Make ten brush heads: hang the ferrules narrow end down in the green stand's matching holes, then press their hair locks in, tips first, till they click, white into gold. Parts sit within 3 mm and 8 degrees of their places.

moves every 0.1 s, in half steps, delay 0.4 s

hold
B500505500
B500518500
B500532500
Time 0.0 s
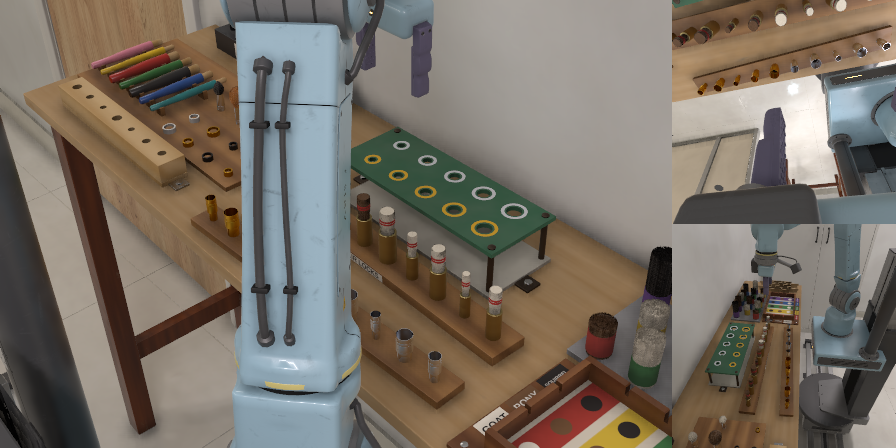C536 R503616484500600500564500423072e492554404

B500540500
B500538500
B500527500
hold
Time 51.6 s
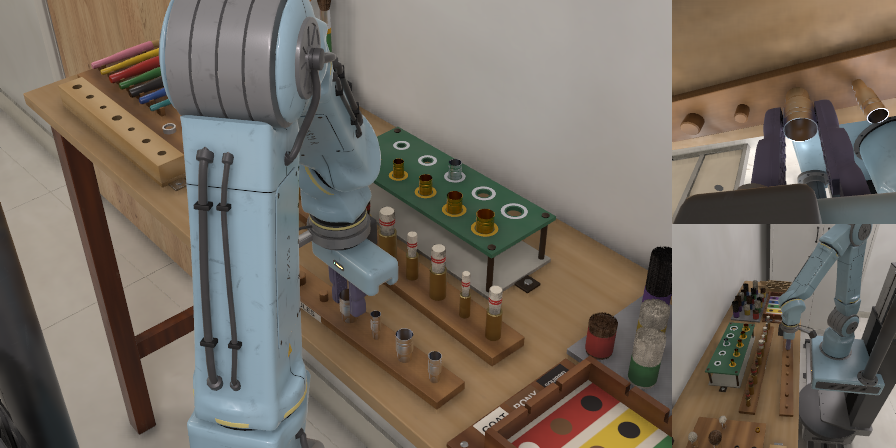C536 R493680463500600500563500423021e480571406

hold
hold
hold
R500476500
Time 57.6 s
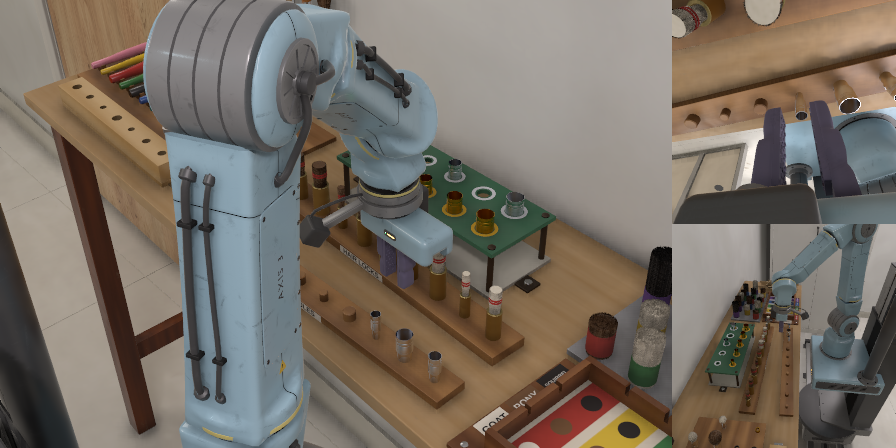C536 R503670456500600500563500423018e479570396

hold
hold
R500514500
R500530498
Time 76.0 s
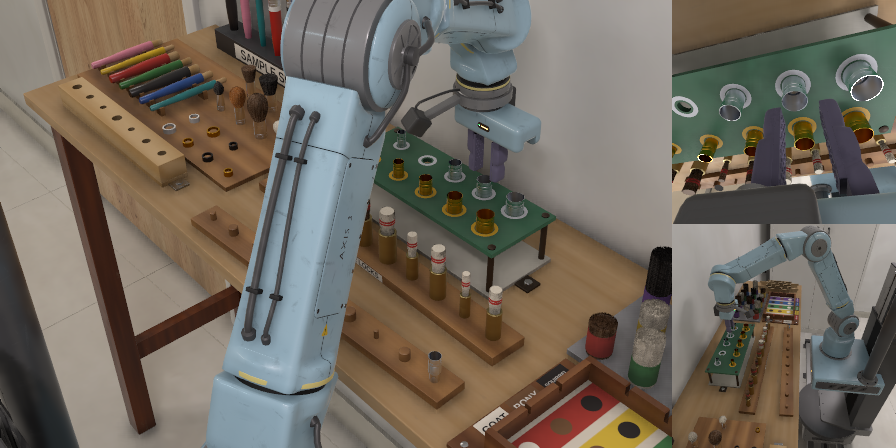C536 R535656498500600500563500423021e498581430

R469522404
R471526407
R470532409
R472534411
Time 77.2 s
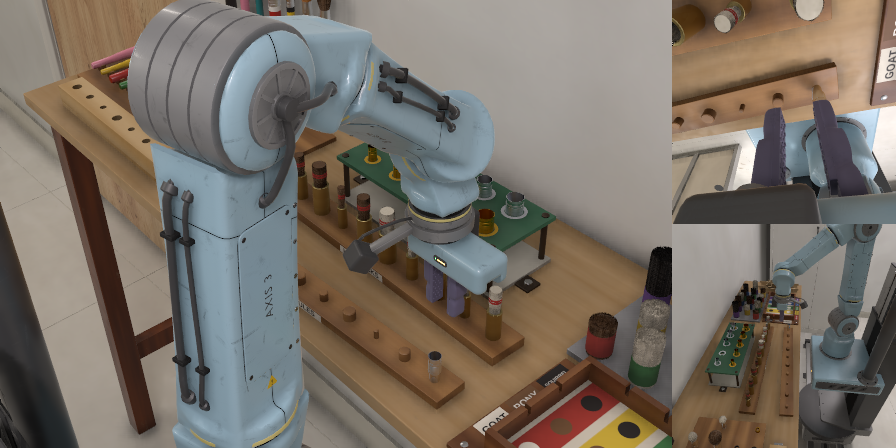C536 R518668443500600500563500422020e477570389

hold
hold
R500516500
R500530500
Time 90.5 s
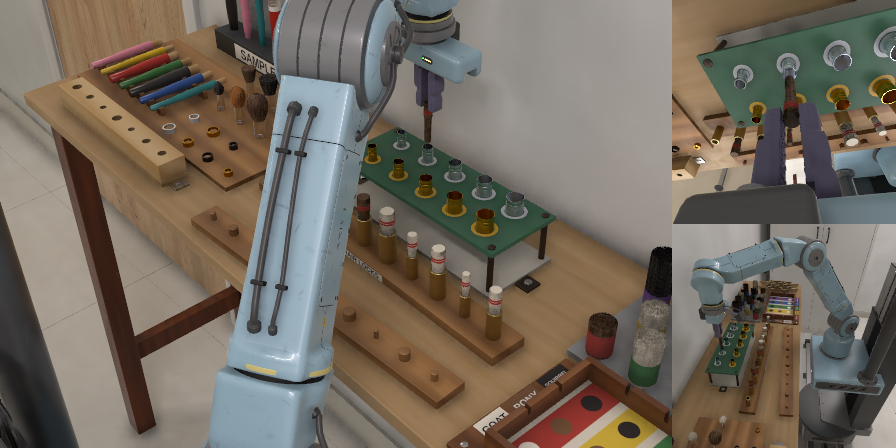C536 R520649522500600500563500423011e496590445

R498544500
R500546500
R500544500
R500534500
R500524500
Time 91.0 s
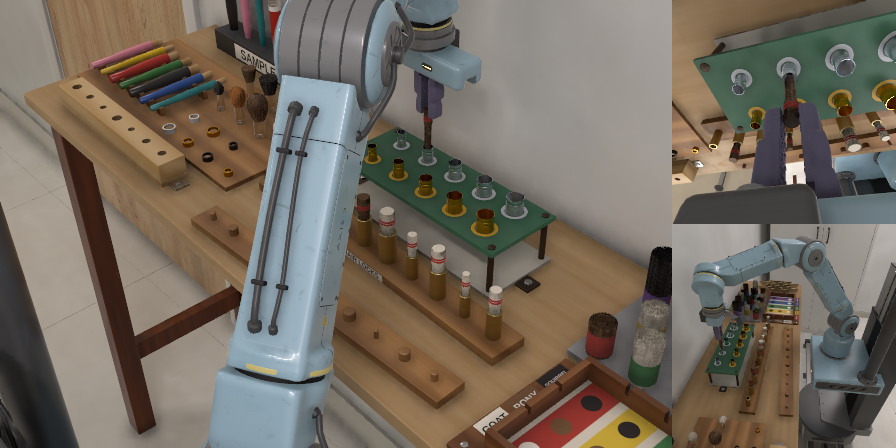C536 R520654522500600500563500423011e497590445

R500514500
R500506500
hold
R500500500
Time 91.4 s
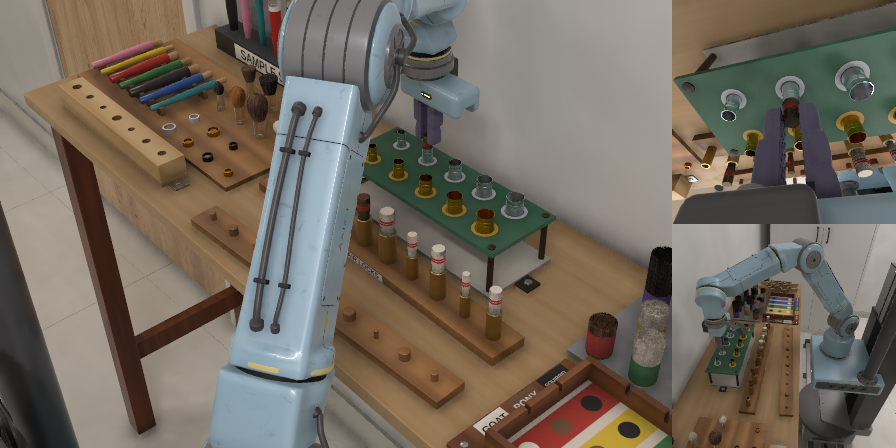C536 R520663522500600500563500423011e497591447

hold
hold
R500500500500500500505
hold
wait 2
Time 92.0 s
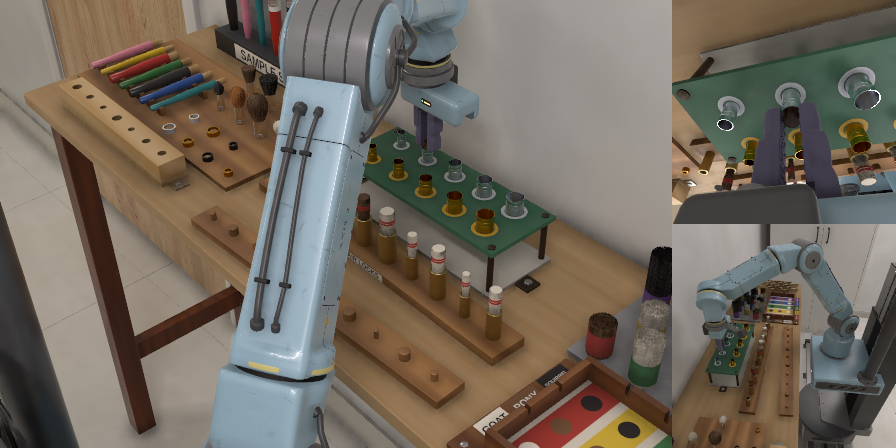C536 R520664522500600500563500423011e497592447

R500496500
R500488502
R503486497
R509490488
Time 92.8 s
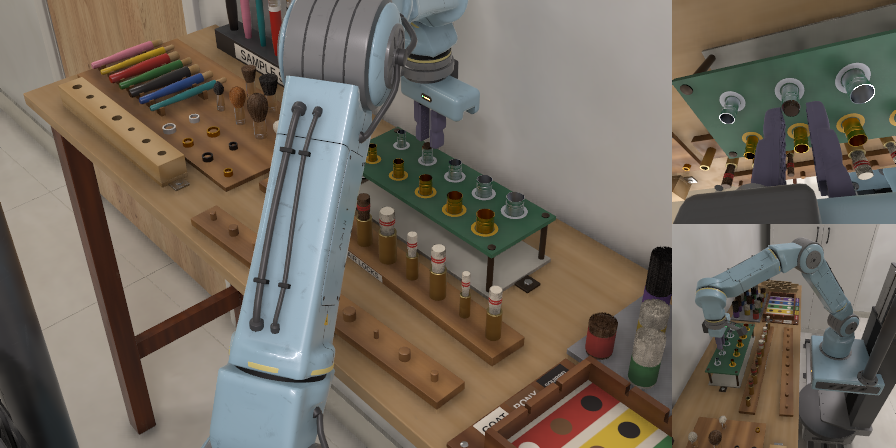C536 R522662520500600500563500423016e497591446

R500508500
hold
hold
R500482500
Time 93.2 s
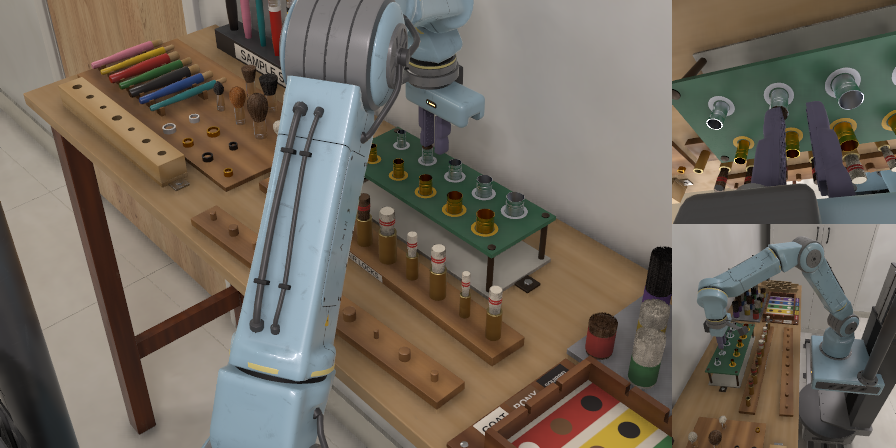C536 R522663520500600500563500423016e498591445

R494462501
R460462505
R423480511500500500505
R402496516
R396508514
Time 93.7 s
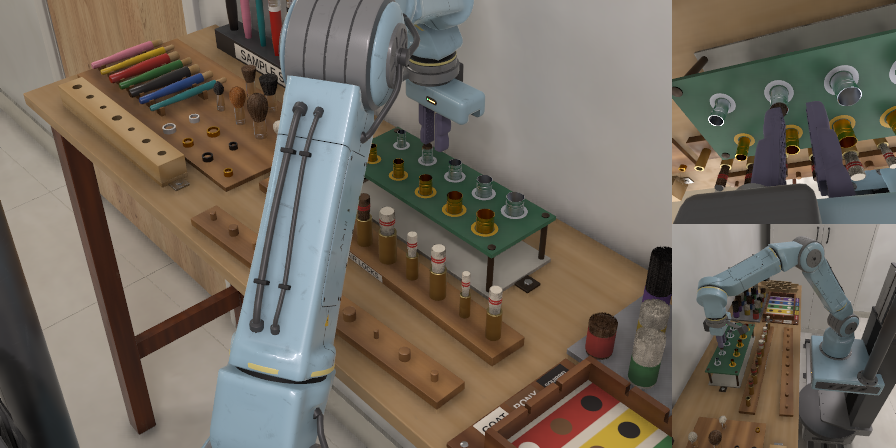C536 R521658520500600500563500422016e497590445

R396516514
R394518514
R405520512
R420520510
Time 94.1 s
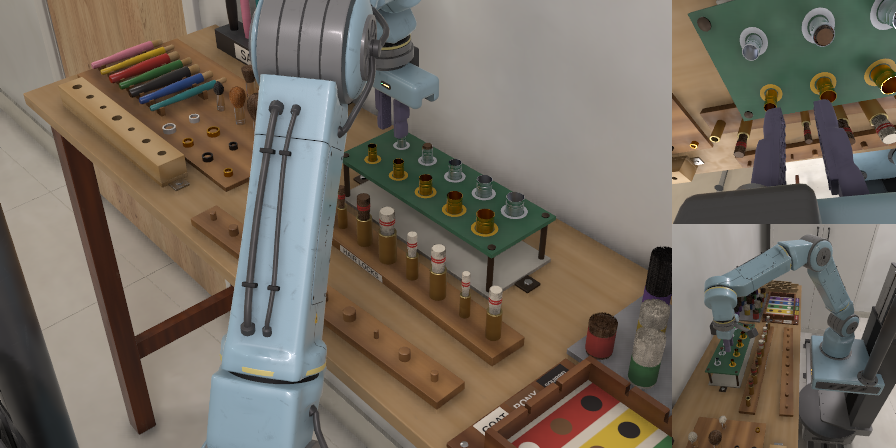C536 R503658522500600500563500423021e489588444

R441518507
R462516505
R483510502
hold
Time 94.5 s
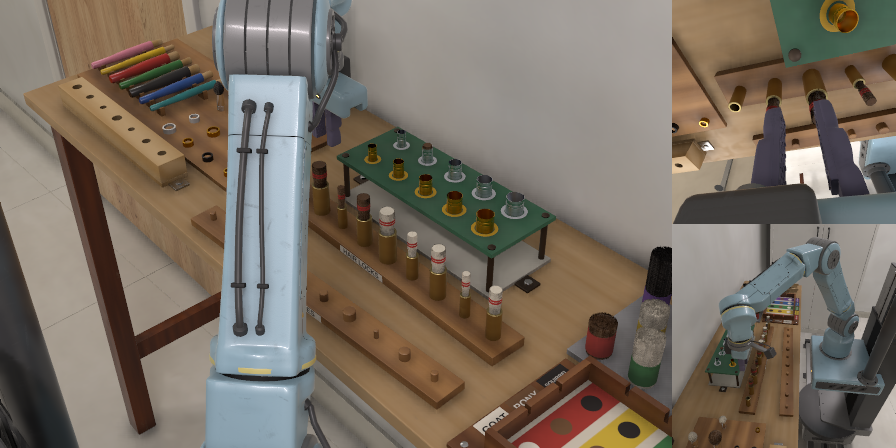C536 R482662524500600500563500423021e481588446

R500498500
hold
hold
hold
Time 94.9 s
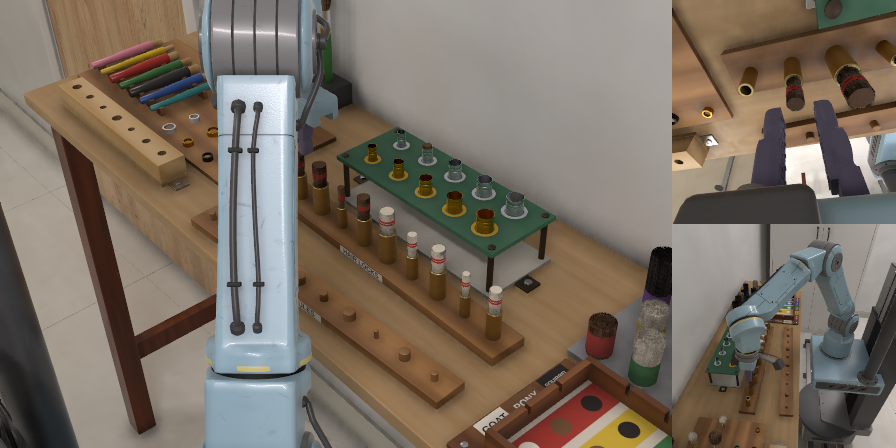C536 R477664525500600500563500422021e479589447

R500514500
R500524500
R502524499
R503514497
R502506499
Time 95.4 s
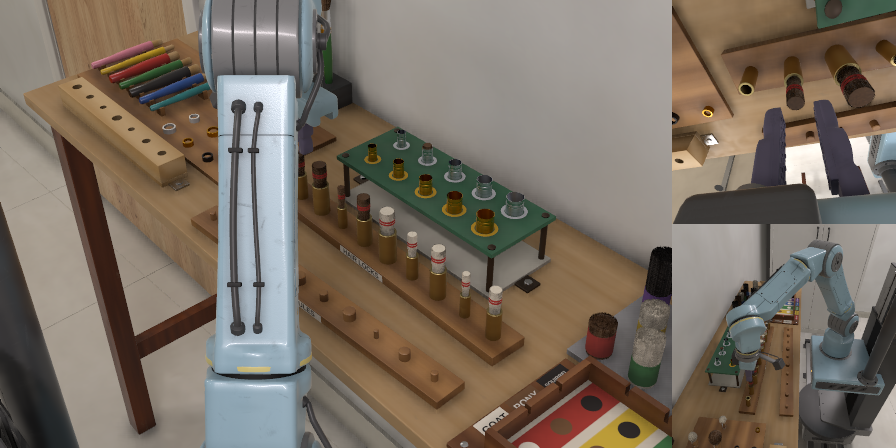C536 R477666525500600500563500423021e479589447

R500504500
R500502500500500500490
hold
hold
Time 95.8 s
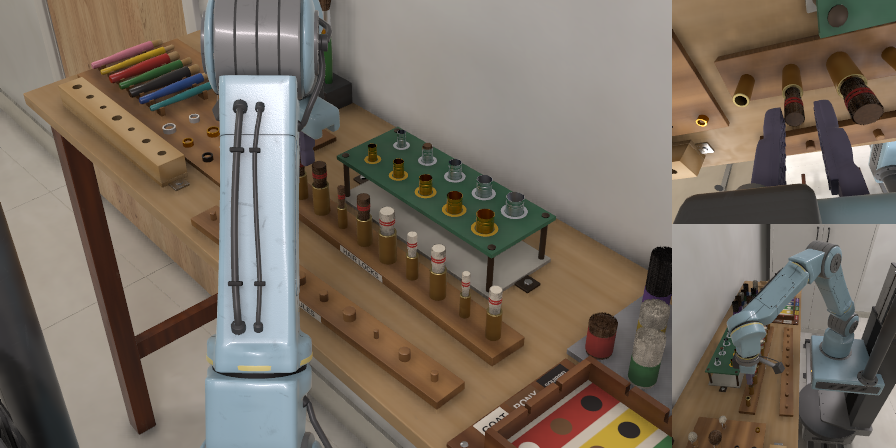C536 R477668524500600500563500423021e479590448

R500500500500500500495
hold
hold
R500478500
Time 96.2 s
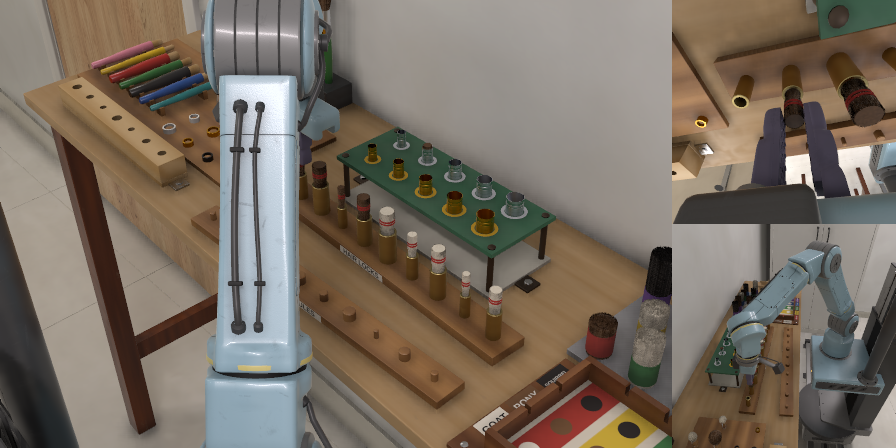C536 R477669524500600500563500423013e479590448

R500452500
R500426500
R506416499
R537434490
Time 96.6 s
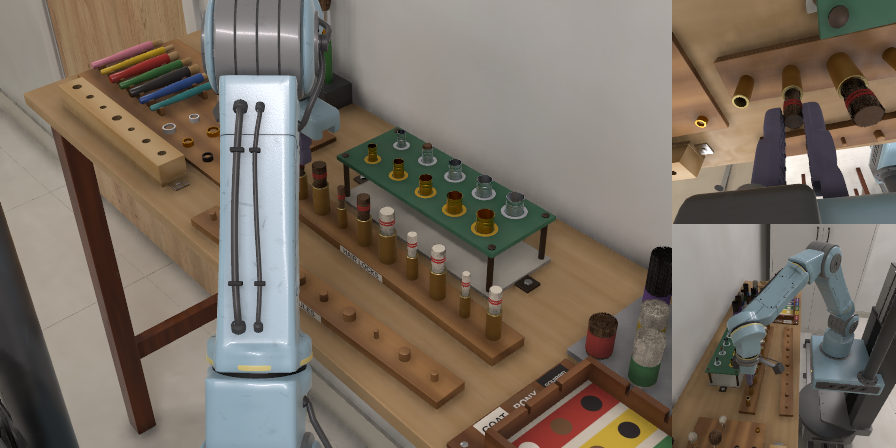C536 R477666524500600500563500423013e479589448

R571462480
R590480476
R594488475
R592492475
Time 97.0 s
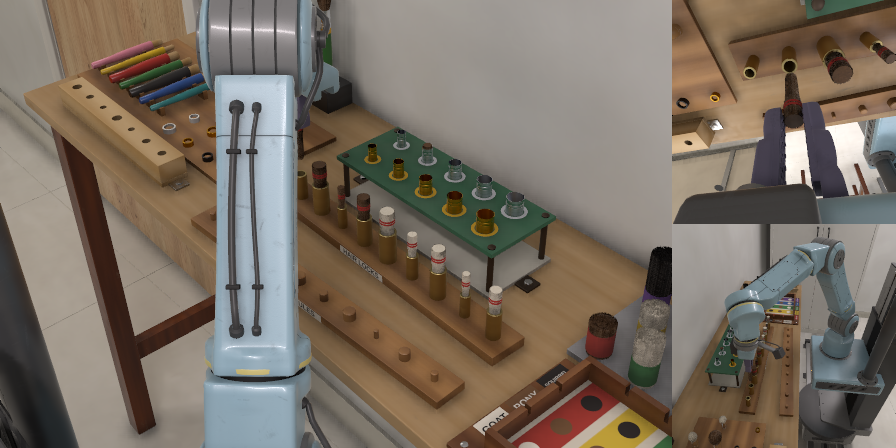C536 R482651523500600500563500423013e480586444

R594494475
R594494475
R592496477
R586498477
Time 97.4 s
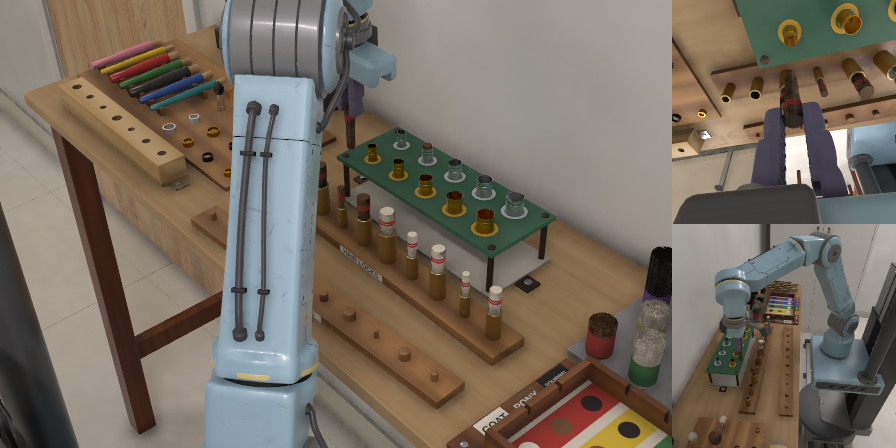C536 R500648519500600500563500423013e487585440

R576502481
R555504486
R535506490
R518504494
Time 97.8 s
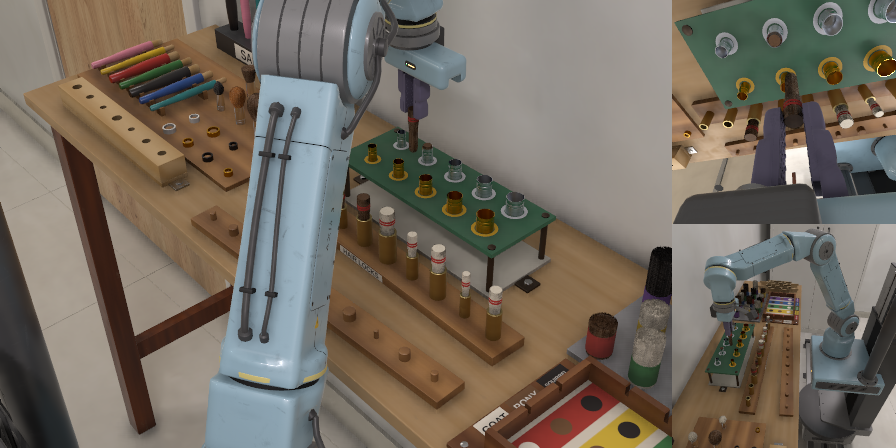C536 R520647514500600500563500423013e494585438

hold
hold
R498506500
R498516500
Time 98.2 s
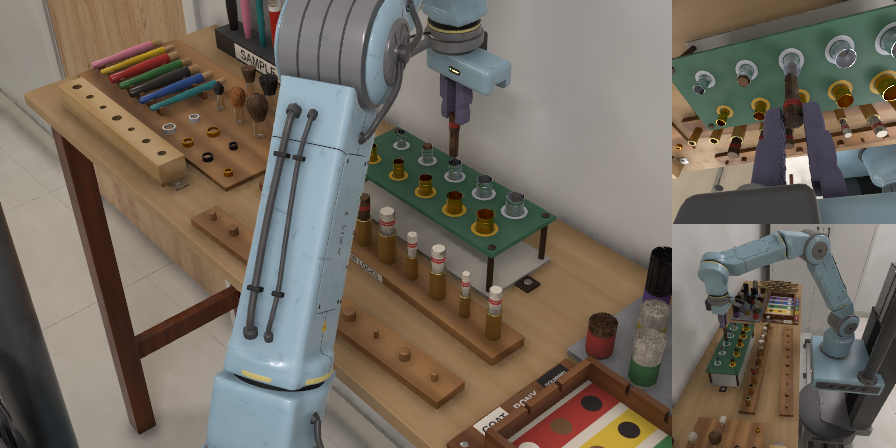C536 R529648512500600500563500423013e498586438

R498534501
R500548500
R500552500
R500546500
R500536500
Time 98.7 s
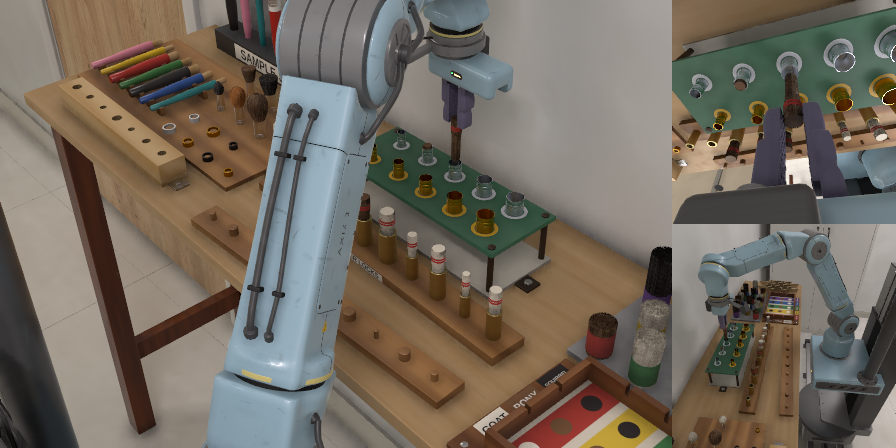C536 R528652512500600500563500423013e498586438

R500524500
R500514500
R500506500
hold
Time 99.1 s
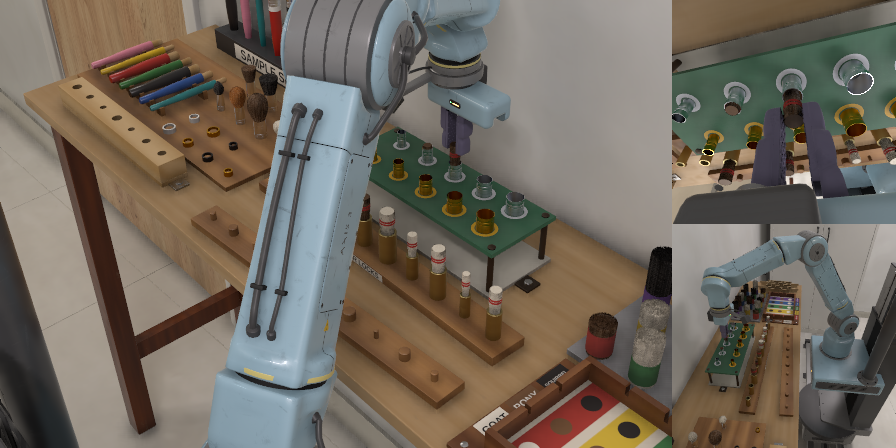C536 R528662512500600500563500423013e499587440

R500500500
hold
hold
R500500500500500500510
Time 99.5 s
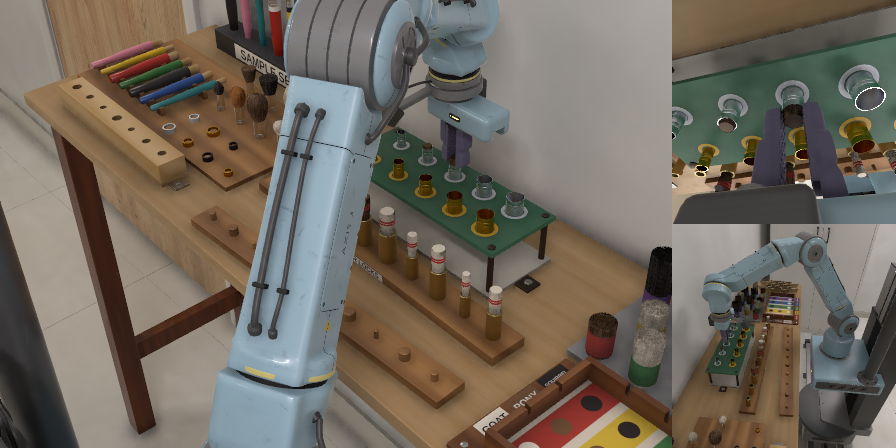C536 R528664512500600500563500423013e499588440

R500500500500500500505
hold
hold
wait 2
R500496500
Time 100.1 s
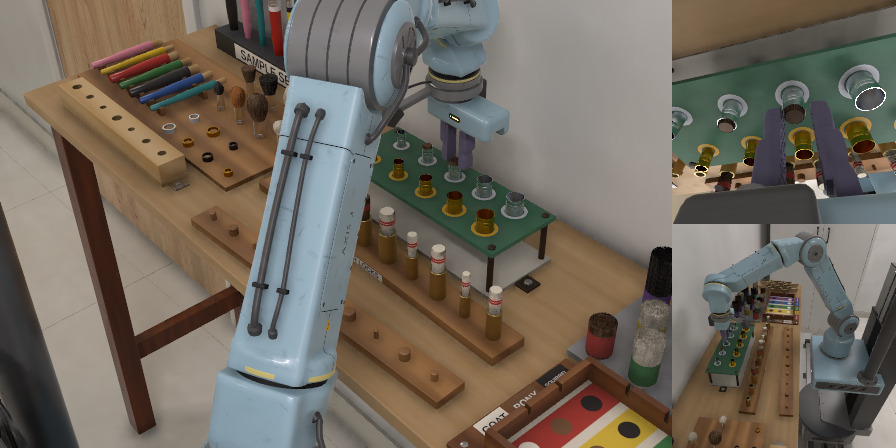C536 R528664512500600500563500423020e499588440

R500488502
R503486497
R510490486
R512500484
R508508492
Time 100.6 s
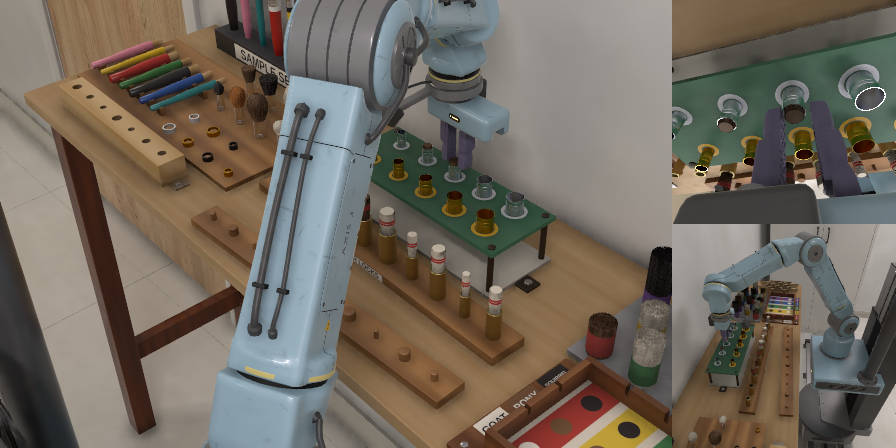C536 R528663512500600500563500423018e499588440

R502514500
R500512500
R498508500
hold
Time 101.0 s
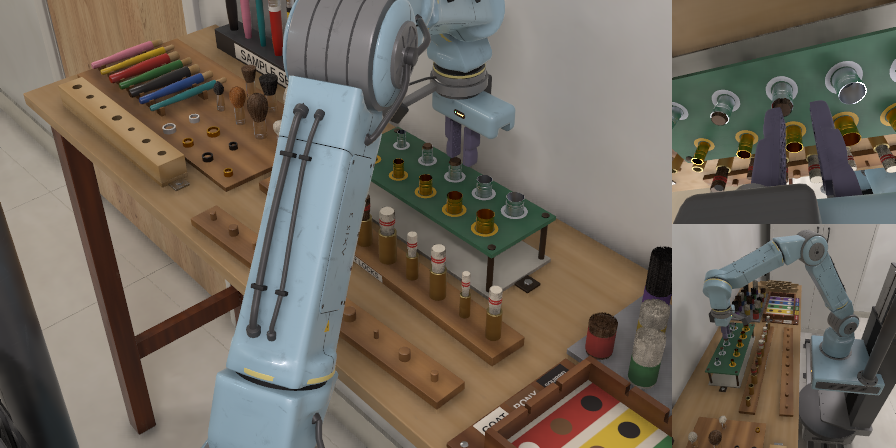C536 R530662510500600500563500422018e500587439

hold
R500482500
R494460501
R457460506
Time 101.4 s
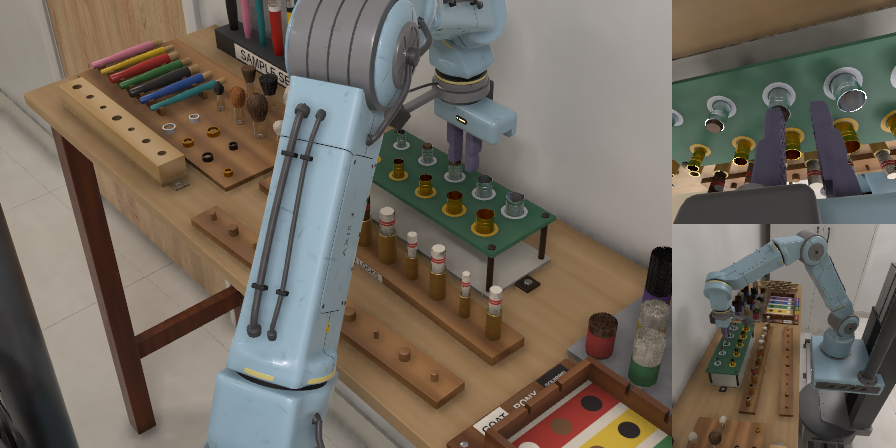C536 R530663510500600501563500422018e500587439

R419478514500500500507
R399496517
R393504516
R393512518
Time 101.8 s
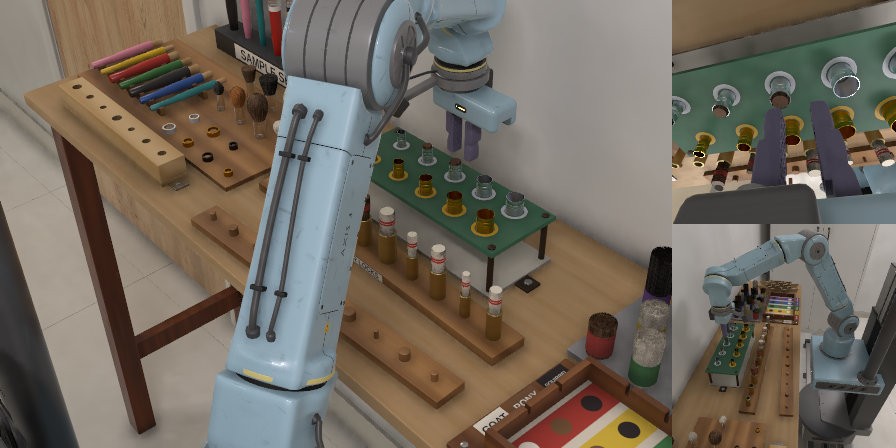C536 R527657510500600500563500422018e497585437

R393514518
R404516514
R415516513
R438516510
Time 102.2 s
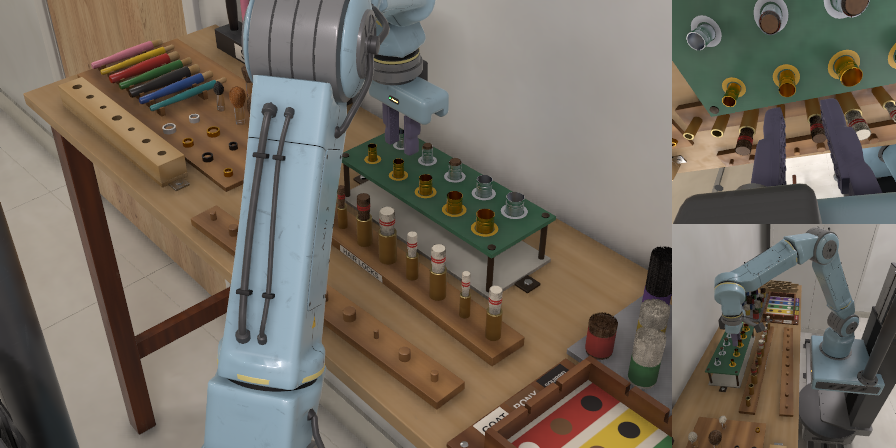C536 R504658514500600500563500423025e489583437

R463516508
R483510504
hold
hold
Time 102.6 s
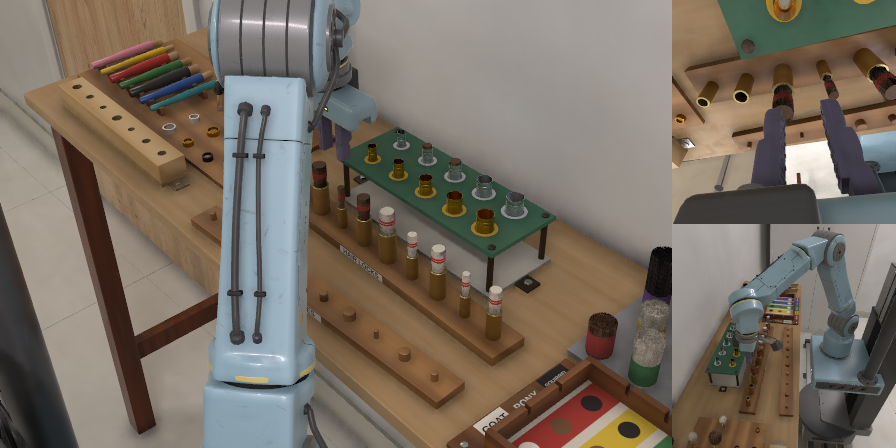C536 R485662516500600500563500423025e482584439

hold
R500512500
R500522498
R500522498
R501514496
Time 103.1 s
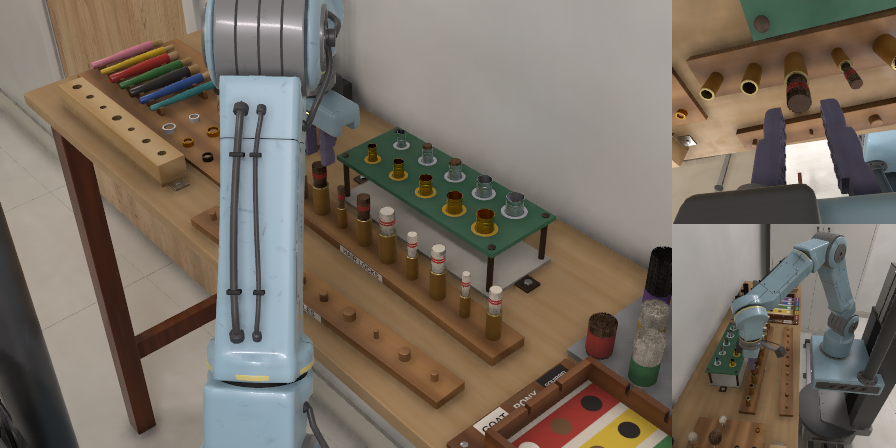C536 R484663516500600500563500423025e481584440

R502508499
hold
hold
R500500500500500500490
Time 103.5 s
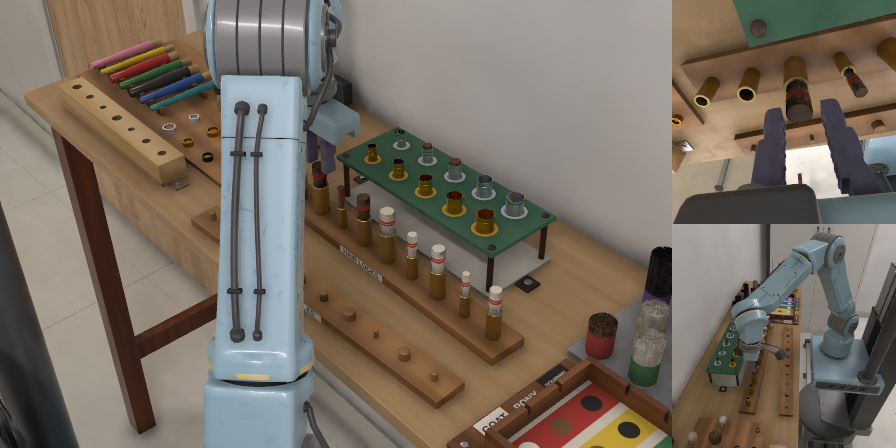C536 R484666516500600500563500423025e482585441

hold
hold
hold
hold
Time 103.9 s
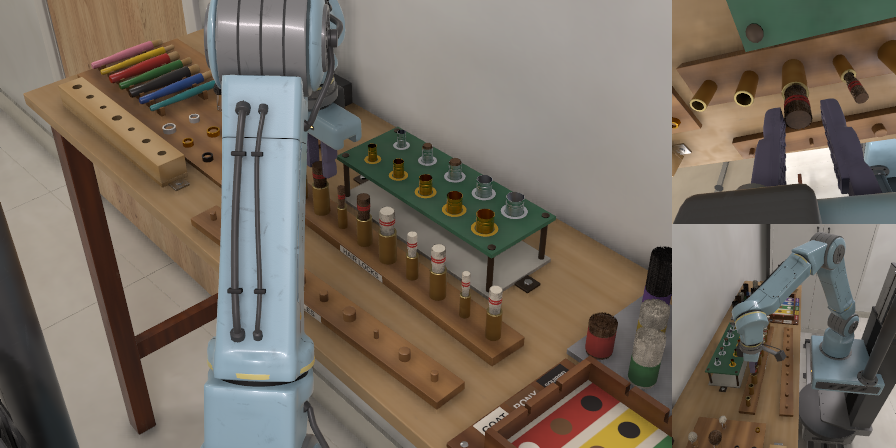C536 R484667516500600500563500423023e482585441

R500500500500500500495
hold
hold
R500478500
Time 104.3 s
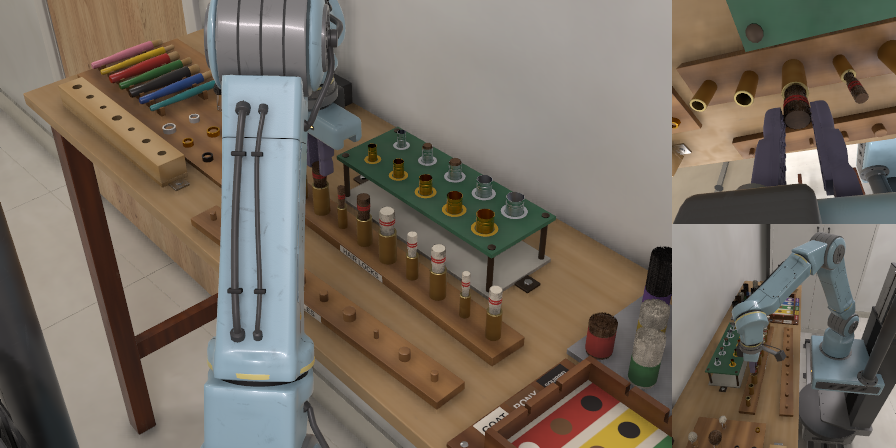C536 R484667516500600500563500423018e482585441

R500452500
R500426500
R507414497
R537432484
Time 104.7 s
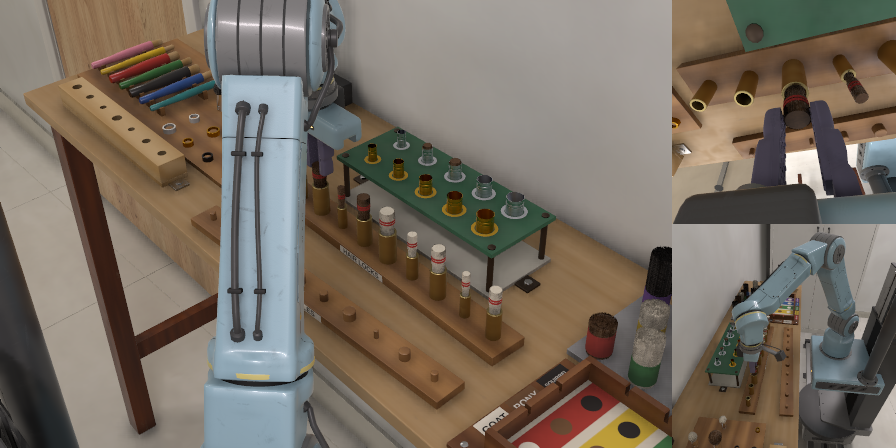C536 R484664516500600500563500423018e482584440

R573460470
R591480464
R593486462
R591488462
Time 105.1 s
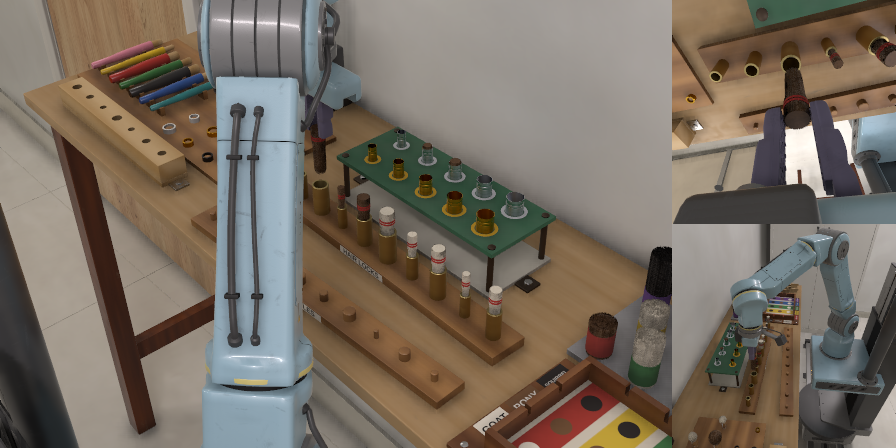C536 R489649514500600500563500423018e482582435

R591490462
R591492462
R593492462
R593494462
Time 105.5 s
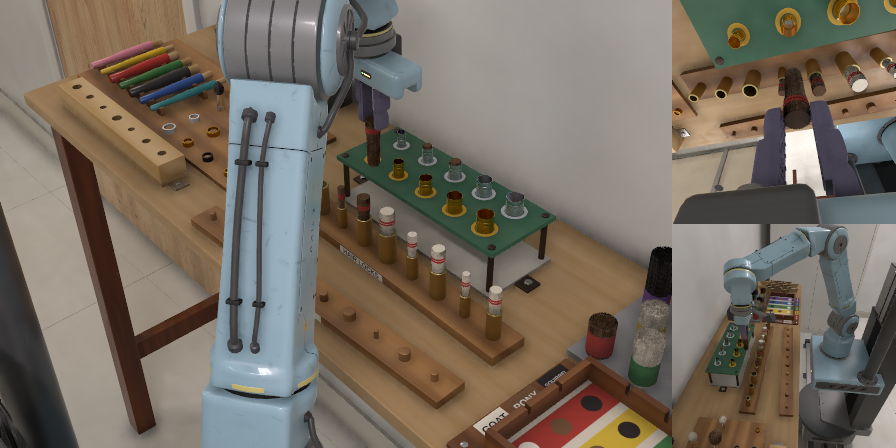C536 R507646507500600500563500423018e488579429

R591498462
R584502464
R573506470
R552512479
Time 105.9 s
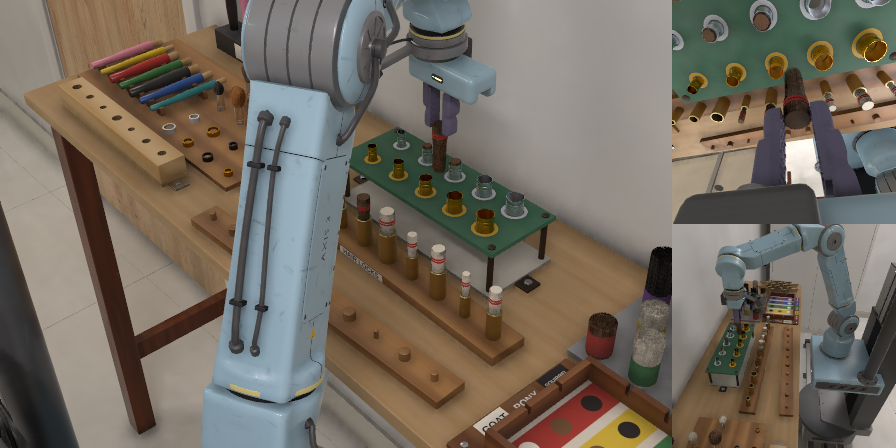C536 R527644499500600500563500423018e494579426

R532516487
R514510495
hold
hold
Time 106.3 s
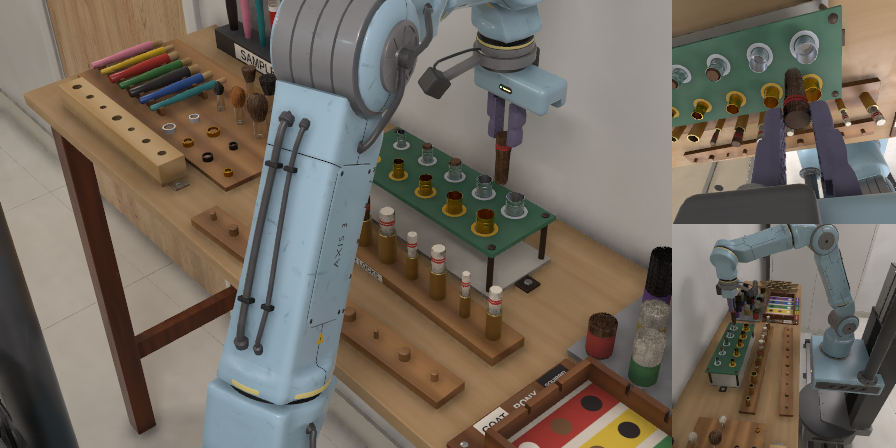C536 R543646493500600500563501423018e500580426

hold
hold
R498506500
R499518498
R499538498
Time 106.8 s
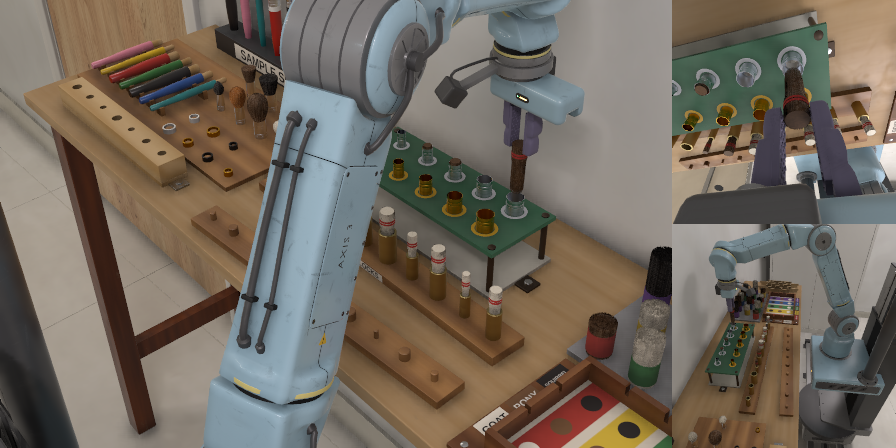C536 R545647493500600500563500423018e501581426

R500552500
R500556502
R500554500
R500542500
R500526500
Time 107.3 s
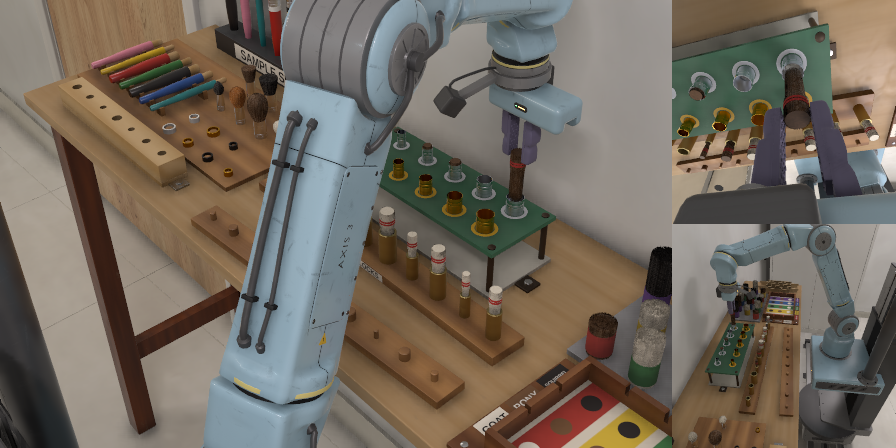C536 R544653492500600500563500423018e501581427

R500514500
hold
hold
R500500500
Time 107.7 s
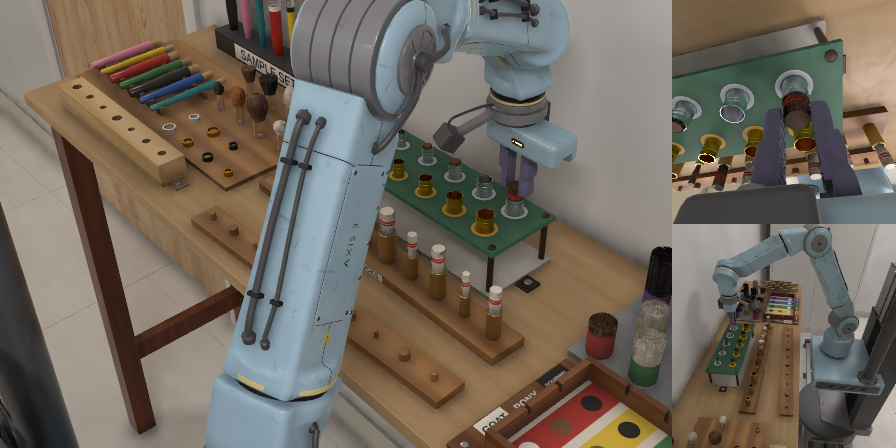C536 R545663493500600500563500423018e503583429

hold
hold
R500500500500500500510
R500500500500500500505
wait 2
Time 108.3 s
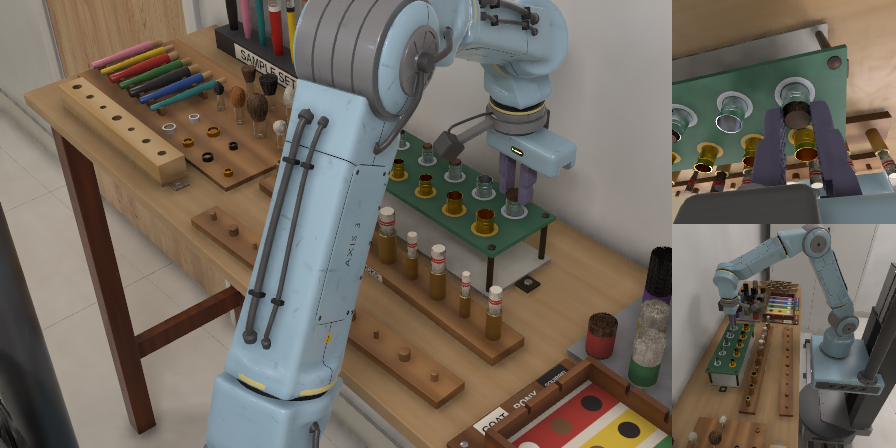C536 R545664493500600500563500422018e503583430

R500496500
R500488502
R503484497
R512490484
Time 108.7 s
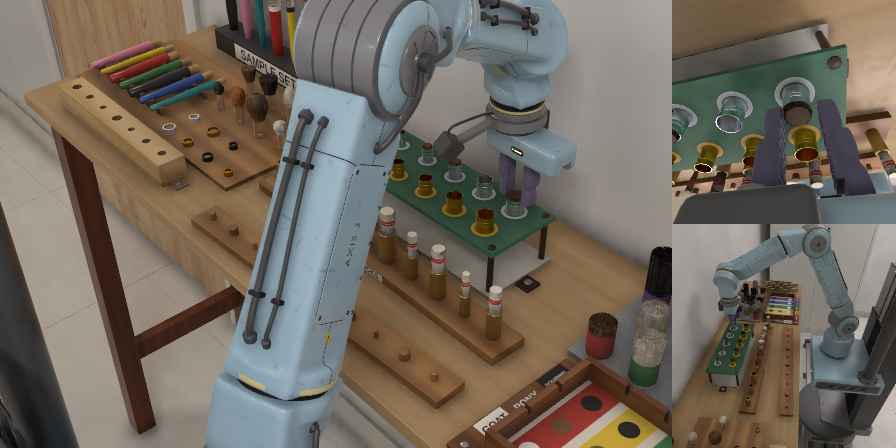C536 R545664493500600500563500422023e503583430

R515500481
R509510490
R500512498
R500512500
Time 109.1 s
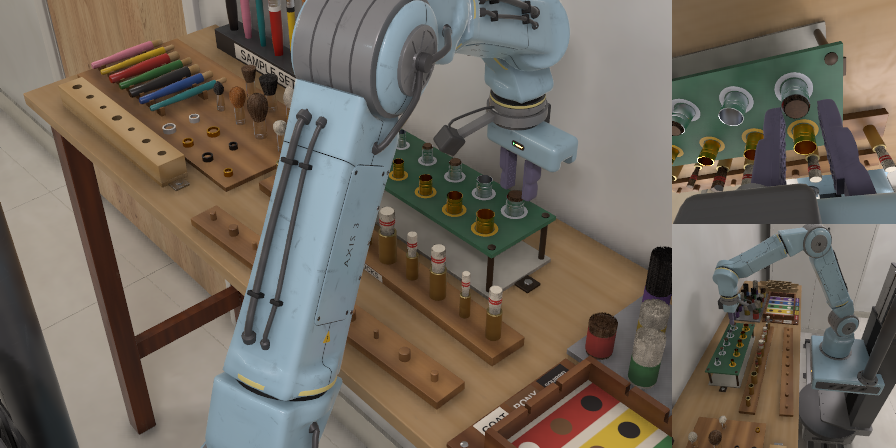C536 R546662491500600500563500423023e503582428

R500508500
hold
hold
R500486500
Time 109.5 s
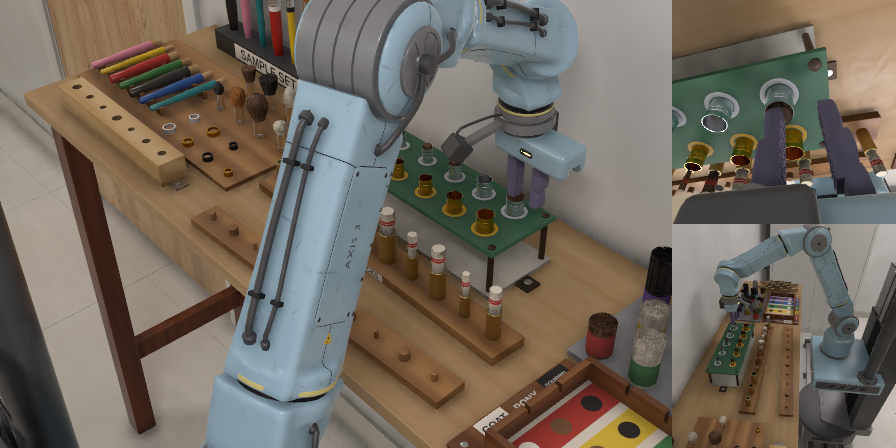C536 R547663490500600501563500423023e503582428

R493464503
R469446511
R444446520498500500492
R424460525
R414482527500500500500
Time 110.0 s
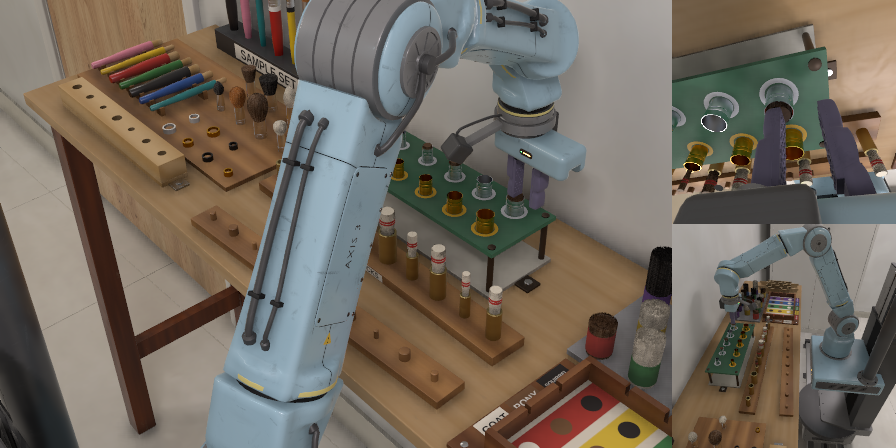C536 R547661490500600500563500422023e502582427

R409500530
R411510530
R411518528
R411522528
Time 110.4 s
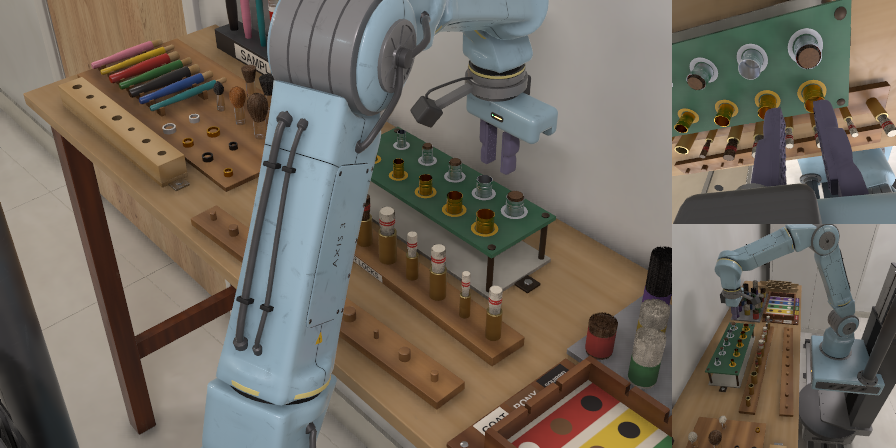C536 R531652495500600500563500422015e495579425

R413526529
R417532528
R427534524
R435536522
